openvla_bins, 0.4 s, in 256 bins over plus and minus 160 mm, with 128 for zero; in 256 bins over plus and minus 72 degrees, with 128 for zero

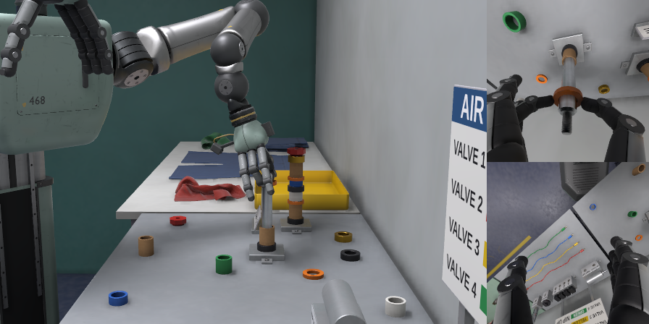R -268 -140 831, 0 98 18, 60 -14 79, 126, tips 0 -75 145, 23 74 147, 0 74 147, -23 74 147. L 57 50 1301, 36 93 6, 28 -17 94, 37, tips 0 28 129, 23 -77 145, 0 -27 131, -23 -78 145. Base. Camera 445, 0 -98 -18

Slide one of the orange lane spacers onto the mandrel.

128 128 128 128 128 128 255 128 128 128 128 128 128 128 128 128 128 128 128 128 133 128 125 130 119 45 128 128 128 128 128 128 128 128 128 128 128 128 128 128 128
